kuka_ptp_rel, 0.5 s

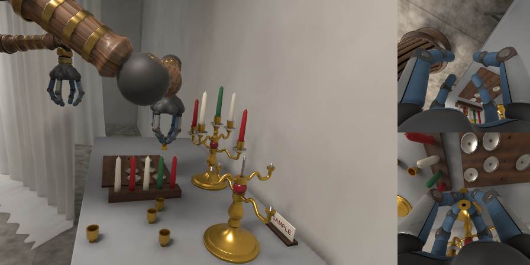R joints 46 57 -86 100 58 -98 35, 668 -192 199, 0 0 -100, 97 26 0, 12, tips 0 -16 178, 16 0 178, 0 16 178, -16 0 178. L joints 84 66 -100 132 66 -98 -83, 471 360 258, 0 -1 -100, 66 75 0, 59, tips 0 40 179, 39 0 179, 0 -39 179, -39 0 179. Torso joints 466. Camera 93 -936 468, 69 68 -24, 71 -69 11

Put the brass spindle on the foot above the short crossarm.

R: PTP_REL {A1 11.63, A2 2.95, A3 0.82, A4 3.74, A5 3.62, A6 -2.16, A7 -8.25}
R: GRIP(0.0)
L: PTP_REL {A1 -0.01, A2 -0.02, A3 -0.04, A4 -0.05, A5 -0.04, A6 0.03, A7 -0.02}
L: GRIP(59.3)
